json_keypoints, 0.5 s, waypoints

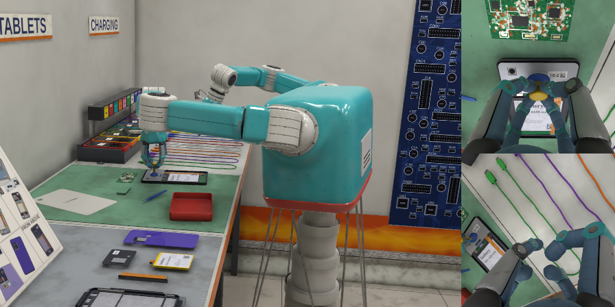R 468 -150 915, 33 12 -94, -88 -33 -35, 6, tips 0 0 123, 19 0 91, 0 19 91, -19 0 91. L 522 74 845, -2 0 -100, 93 -38 -2, 11, tips 0 12 120, 12 0 121, 0 -12 121, -12 0 121. Base. Camera -283 1464 1303, 35 -90 -25, -93 -38 4
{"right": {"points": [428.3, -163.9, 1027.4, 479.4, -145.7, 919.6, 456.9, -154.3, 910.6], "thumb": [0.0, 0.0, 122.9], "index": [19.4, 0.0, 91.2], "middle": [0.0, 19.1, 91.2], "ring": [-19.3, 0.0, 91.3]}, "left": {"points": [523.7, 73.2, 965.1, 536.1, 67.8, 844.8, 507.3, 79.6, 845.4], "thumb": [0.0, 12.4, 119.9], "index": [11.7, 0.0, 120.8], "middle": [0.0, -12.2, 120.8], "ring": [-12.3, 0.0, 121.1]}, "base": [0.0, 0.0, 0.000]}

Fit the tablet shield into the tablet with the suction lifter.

{"right": {"points": [428.5, -163.9, 1027.2, 479.9, -145.6, 919.5, 456.8, -154.4, 910.2], "index": [19.0, 0.0, 91.7], "middle": [0.0, 19.7, 91.5], "ring": [-19.0, 0.0, 91.8]}, "left": {"points": [512.5, 99.0, 958.4, 529.8, 73.4, 842.0, 511.4, 80.7, 839.4], "thumb": [0.0, -14.7, 97.9], "index": [-27.3, -1.0, 79.9], "middle": [0.0, 27.1, 79.2], "ring": [27.6, -1.0, 78.3]}}
